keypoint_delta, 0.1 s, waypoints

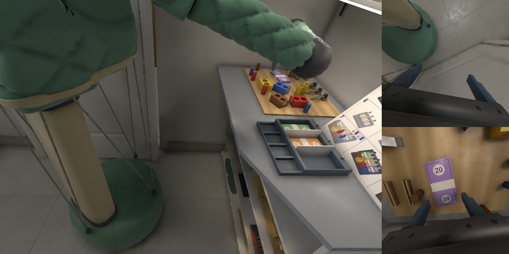R 531 474 1086, 0 100 0, -99 0 -17, 76. L -624 650 910, 0 100 0, -77 0 63, 110. Base. Camera 1306, 5 65 75, 100 -7 0

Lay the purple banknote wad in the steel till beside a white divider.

R500511499 L500500500500501501500500501 B500500500
